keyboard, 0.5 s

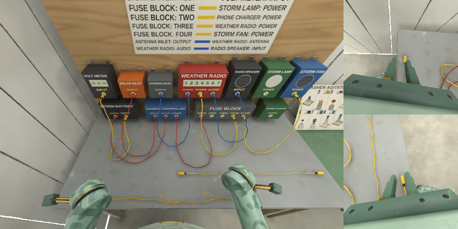R 316 597 130, 58 81 1, 1 0 -100, 23. L -314 555 94, -57 82 11, 19 0 98, 23. Base. Head 0 47. Camera 1476, 0 74 68, 100 0 0

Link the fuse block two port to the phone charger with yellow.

R> a4 f28 L> a15 f54 w22 q7
